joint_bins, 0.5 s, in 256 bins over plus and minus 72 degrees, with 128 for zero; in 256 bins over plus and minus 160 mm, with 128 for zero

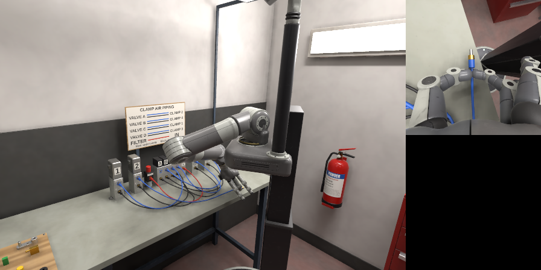R joints -44 102 -48 141 87 66 116, 136 -189 27, -46 -22 -86, -60 79 12, 0, tips 0 -14 157, 30 108 170, 0 6 161, -30 108 170. Torso joints 989. Base. Camera -36 1106 720, 29 -92 -27, -95 -30 2

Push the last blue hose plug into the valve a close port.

128 124 123 132 123 129 126 1 128 122 133 128 125 130 128 136 137 128 122 131 128 128 128 128
